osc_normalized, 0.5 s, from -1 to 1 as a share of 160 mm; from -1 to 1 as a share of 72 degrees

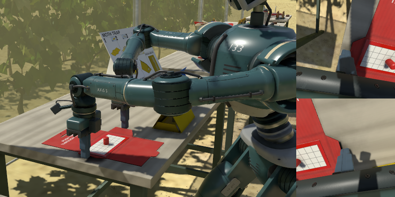R 375 -215 23, -1 -1 -100, -63 -78 2, 0. L 534 -17 23, 1 0 -100, -62 -78 -1, 0. Base. Camera 619 964 503, -25 -92 -30, -97 26 2

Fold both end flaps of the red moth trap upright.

[-0.023, -0.033, -0.085, 0.000, 0.000, 0.000, 1.00, 0.029, 0.033, -0.085, 0.000, 0.000, 0.000, 1.00, 0.000, 0.000, 0.000]
